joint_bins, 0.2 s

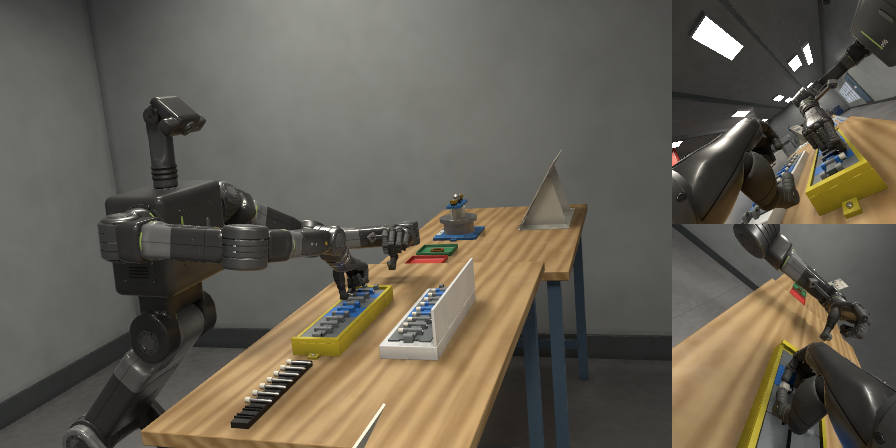R joints 89 8 -100 89 93 -36 -9, 403 170 34, 1 11 -99, 5 99 11, 2, tips 18 33 107, 19 57 109, 6 44 67, -10 42 60, -22 40 54. L joints 40 49 -25 64 146 -90 -88, 476 291 102, 7 -82 -57, -5 57 -82, 22, tips 17 -22 107, 17 -73 108, 7 -44 74, -10 -40 66, -21 -39 59. Torso joints 294. Base. Camera 1112 -1604 580, -37 91 -18, 93 36 -11

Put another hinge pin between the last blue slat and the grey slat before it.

129 127 126 129 131 129 126 14 128 127 128 128 130 128 128 128 128 128 128 128 128 128 128 128 128 128 128 128 128 128 57 128 128 128 128 128 128 128 128 128 128 128 128 128 128 128 129 128 128 128
